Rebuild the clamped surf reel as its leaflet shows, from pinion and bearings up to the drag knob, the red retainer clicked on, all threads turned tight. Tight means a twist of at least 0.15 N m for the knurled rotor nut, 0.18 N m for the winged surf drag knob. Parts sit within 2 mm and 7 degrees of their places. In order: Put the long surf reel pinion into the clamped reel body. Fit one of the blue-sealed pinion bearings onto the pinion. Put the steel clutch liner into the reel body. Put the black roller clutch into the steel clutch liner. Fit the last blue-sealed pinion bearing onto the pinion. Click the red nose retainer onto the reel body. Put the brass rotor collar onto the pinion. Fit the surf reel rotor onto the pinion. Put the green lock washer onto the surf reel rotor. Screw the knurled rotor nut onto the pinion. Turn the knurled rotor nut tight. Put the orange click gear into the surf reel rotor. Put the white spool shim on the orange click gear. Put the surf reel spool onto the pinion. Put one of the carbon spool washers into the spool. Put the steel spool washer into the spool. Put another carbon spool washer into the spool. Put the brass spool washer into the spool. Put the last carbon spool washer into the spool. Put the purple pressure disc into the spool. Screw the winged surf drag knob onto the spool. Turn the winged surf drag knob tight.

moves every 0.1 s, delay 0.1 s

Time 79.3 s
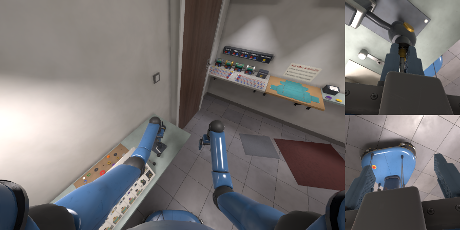C547 R557686347500600500600500498094e554653271 L470710377500600502598500481014e455639299

L500499499
L500493500
L500486500
L500474499
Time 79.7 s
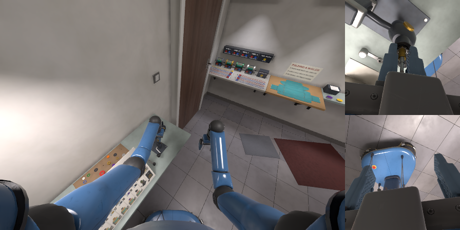C548 R557687346500600500600500498094e554653270 L471708375500600500598500481025e456639297

L500463498
L500459499
L498461499
L492471498
